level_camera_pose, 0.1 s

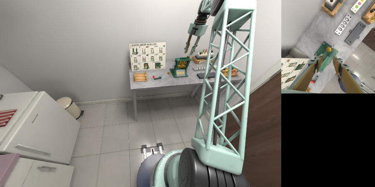R 486 481 968, 0 100 0, 59 0 -81, 46. Base. Camera 742, 0 76 65, 100 0 0
R622620492500600500559500419046 B500500500

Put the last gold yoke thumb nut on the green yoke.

R612621484499600496558498418046
